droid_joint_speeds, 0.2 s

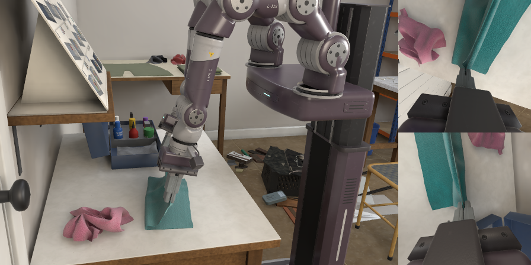R joints -27 38 45 92 0 -24 -63, 452 8 91, 45 23 -86, 89 -6 45, 5. L joints 8 41 36 91 -2 -2 -95, 471 248 83, 24 3 -97, -97 -1 -24, 2. Torso joints 793. Base. Camera 612 1099 574, -23 -91 -35, -97 23 3

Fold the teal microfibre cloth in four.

[-0.07, 0.08, 0.15, 0.02, -0.01, -0.32, 0.08, 1.00, 0.04, -0.01, 0.16, 0.01, -0.09, -0.17, 0.06, 0.96, 0.000, 0.000, 0.000, 0.00]
